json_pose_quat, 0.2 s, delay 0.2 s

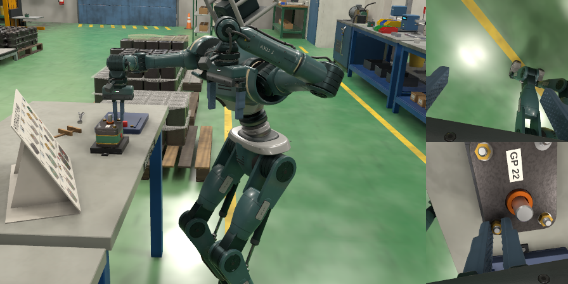R 438 -205 109, 0 0 -100, 90 -44 0, 12. L 351 438 294, 0 1 -100, 12 -99 -1, 110. Base. Camera 970 1476 623, -46 -82 -33, -88 48 3
{"right": {"position": [0.438, -0.205, 0.109], "rotation": [0.001, 0.849, 0.528, 0.000], "gripper": 0.012}, "left": {"position": [0.351, 0.438, 0.294], "rotation": [0.007, -0.998, -0.060, 0.002], "gripper": 0.110}, "base": [0.000, 0.000, 0.000]}

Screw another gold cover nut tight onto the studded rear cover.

{"right": {"rotation": [0.001, 0.996, 0.087, 0.000], "gripper": 0.000}}
